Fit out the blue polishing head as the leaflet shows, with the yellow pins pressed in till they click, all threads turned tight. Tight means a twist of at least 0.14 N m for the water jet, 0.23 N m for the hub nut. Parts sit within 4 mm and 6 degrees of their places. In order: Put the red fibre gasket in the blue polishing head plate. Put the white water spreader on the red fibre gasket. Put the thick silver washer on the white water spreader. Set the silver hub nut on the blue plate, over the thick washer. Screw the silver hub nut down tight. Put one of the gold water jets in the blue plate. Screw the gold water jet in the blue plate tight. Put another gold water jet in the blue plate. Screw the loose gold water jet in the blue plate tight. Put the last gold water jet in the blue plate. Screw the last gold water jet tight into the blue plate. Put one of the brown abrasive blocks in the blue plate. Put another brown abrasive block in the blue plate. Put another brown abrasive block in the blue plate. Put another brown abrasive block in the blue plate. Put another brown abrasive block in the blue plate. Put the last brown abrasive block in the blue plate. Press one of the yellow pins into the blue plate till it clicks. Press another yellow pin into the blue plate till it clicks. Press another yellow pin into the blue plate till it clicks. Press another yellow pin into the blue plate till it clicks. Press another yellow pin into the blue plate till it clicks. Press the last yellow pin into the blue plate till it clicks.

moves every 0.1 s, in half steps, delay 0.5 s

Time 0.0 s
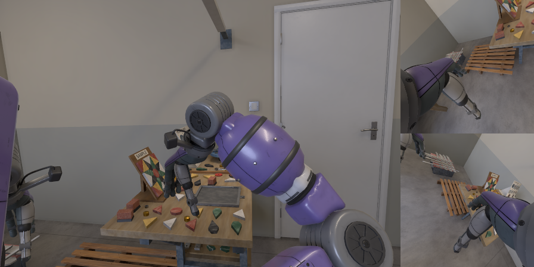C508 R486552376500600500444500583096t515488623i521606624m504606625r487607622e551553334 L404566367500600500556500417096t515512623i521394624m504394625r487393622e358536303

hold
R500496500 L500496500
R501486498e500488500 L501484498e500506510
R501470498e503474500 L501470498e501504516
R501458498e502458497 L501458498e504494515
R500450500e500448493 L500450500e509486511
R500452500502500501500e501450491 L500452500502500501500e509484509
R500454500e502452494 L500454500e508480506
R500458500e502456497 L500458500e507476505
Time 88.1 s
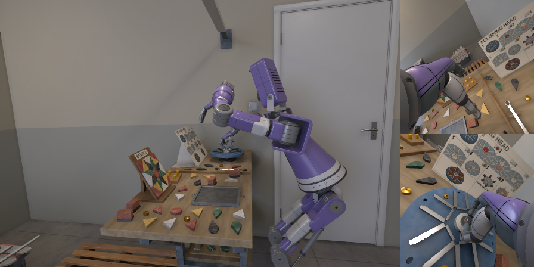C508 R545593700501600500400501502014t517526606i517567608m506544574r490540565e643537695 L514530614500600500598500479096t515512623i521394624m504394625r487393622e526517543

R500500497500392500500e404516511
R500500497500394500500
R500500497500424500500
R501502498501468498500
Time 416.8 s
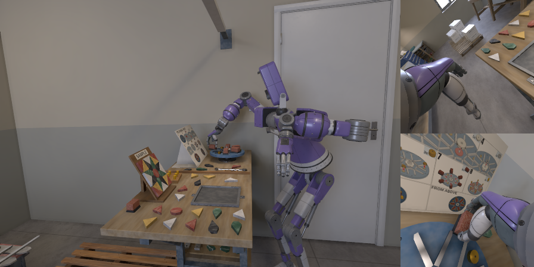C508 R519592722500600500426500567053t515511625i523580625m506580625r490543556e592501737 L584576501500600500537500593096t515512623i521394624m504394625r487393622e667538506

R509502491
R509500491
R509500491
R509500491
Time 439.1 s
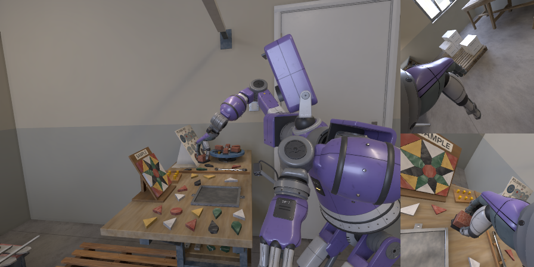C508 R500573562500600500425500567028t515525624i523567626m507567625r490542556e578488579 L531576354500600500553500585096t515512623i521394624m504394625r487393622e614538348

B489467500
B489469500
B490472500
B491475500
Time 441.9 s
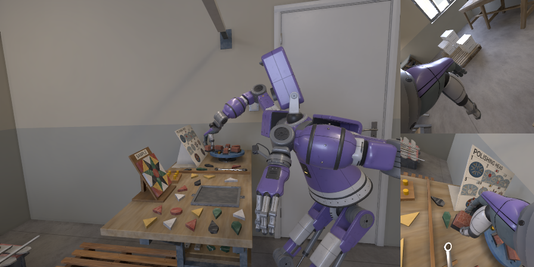C508 R510576640500600499440501580028t515525624i523567626m507567625r490542556e592494627 L541576400500600500553500585096t515512623i521394624m504394625r487393622e623538391

R503510610502522501500
R500522593503518500500e470548515
R500540559503512500500
R500552524
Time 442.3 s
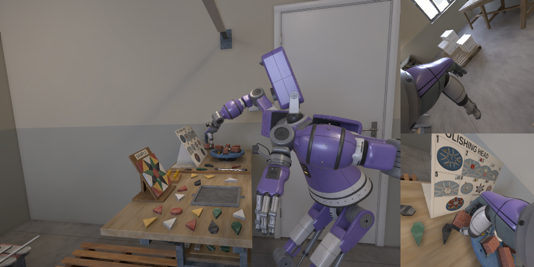C508 R510578665500600500455500589028t515524624i524567625m507567625r490543556e590502632 L541576400500600500553500585096t515512623i521394624m504394625r487393622e623538391

R499554504
R499542502
R498524499
R498508499
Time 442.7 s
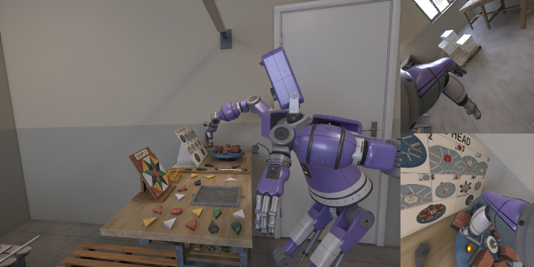C508 R510581687501600499468501595028t516524624i524567625m507567625r490543556e585512635 L541576400500600500553500585096t515512623i521394624m504394625r487393622e623538391

hold
hold
Rt501523493i499489497
R504502501
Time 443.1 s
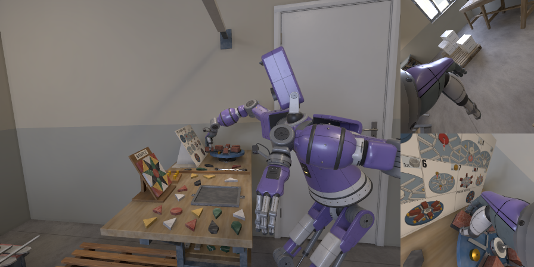C508 R511591689500600500469500595028t516524624i524567625m507567625r490543556e583517637 L541576400500600500553500585096t515512623i521394624m504394625r487393622e623538391

R507506500
R509506501
R510502502499500502500
R512500504
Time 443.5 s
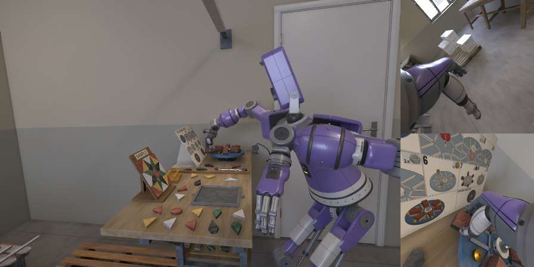C508 R510592689500600500469500595027t515524624i524567625m507567625r490543556e583517637 L541576400500600500553500585096t515512623i521394624m504394625r487393622e623538391

R512502504
R512502504
R512502504
R512502504
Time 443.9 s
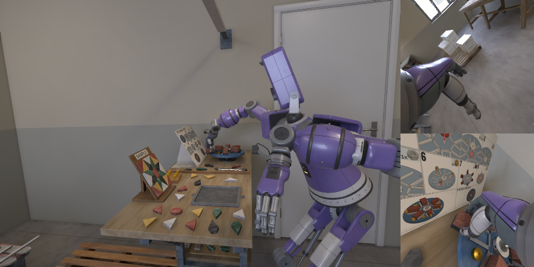C508 R512593689500600500469500595027t515524624i524567625m507567625r490543556e584516637 L541576400500600500553500585096t515512623i521394624m504394625r487393622e623538391

R512502504
R512502504
R512500504
R512500504501500498500
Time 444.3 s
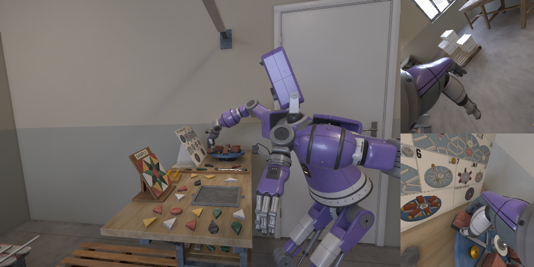C508 R514593690500600500469500595027t515524624i524567625m507567625r490543556e586515637 L541576399500600500553500585096t515512623i521394624m504394625r487393622e623538391

R511500505
R511500505
R512500504
R512500504
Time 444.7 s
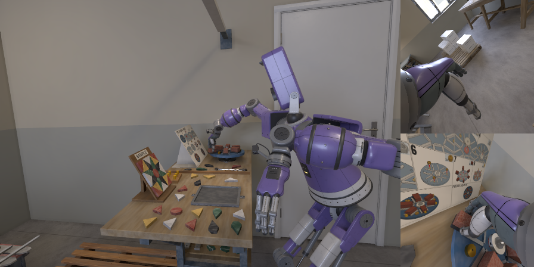C508 R517593690500600500469500595027t515524624i524567625m507567625r490543556e587513637 L541576399500600500553500585096t515512623i521394624m504394625r487393622e623538391

R512500504
R510500502
R512500504
R511500505
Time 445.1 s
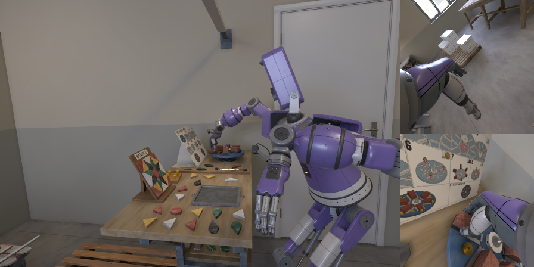C508 R519593691500600500469500595027t515524624i524567625m507567625r490543556e588512636 L541576400500600500553500585096t515512623i521394624m504394625r487393622e623538391

R511500505
R510500502
R512500504
R512500504
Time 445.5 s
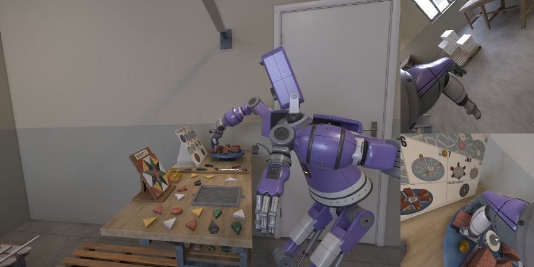C508 R522593692500600500469500595027t515524624i524567625m507567625r490543556e589511636 L541576400500600500553500585096t515512623i521394624m504394625r487393622e623538391

R512500504
R512500504
R509500504
R511500505
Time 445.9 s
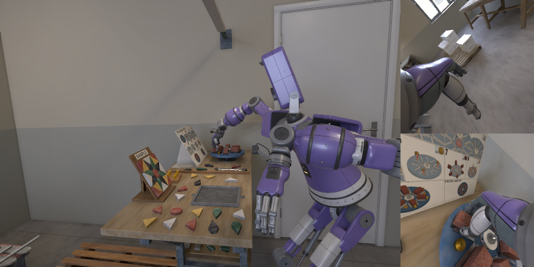C508 R524593693500600500469500595027t515524624i524567625m507567625r490543556e590510636 L541576400500600500553500585096t515512623i521394624m504394625r487393622e623538391

R509500504
hold
hold
R500500500500500500500
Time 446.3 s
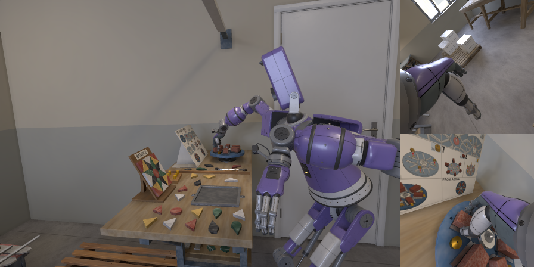C508 R526593694500600500469500595027t515524624i524567625m507567625r490543556e591509636 L541576400500600500553500585096t515512623i521394624m504394625r487393622e623538391

hold
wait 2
R500500500
hold
hold
